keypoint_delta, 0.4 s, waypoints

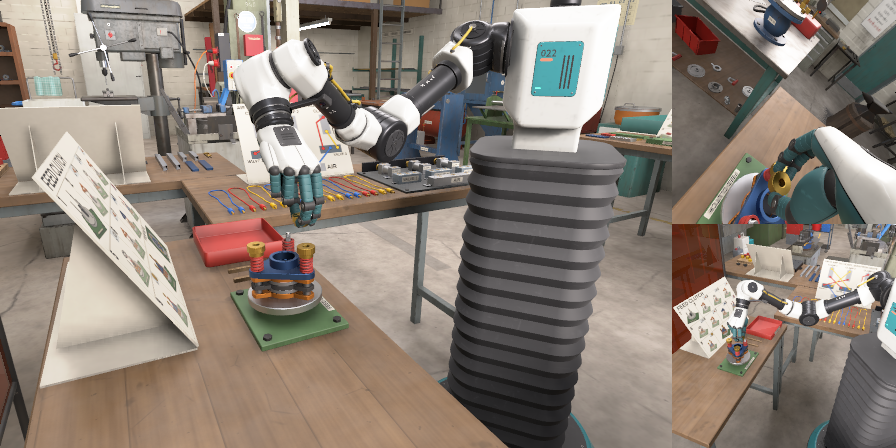R -53 210 649, 0 100 0, 50 0 -87, 20, tips 15 29 124, 24 64 125, 5 63 125, -10 43 56, -22 42 51. Base. Camera 373, 0 33 95, 100 -1 0

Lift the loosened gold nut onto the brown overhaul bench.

R531500459516499488483499507t501517495i498492497m500492496r500500500l500500500 B500500500
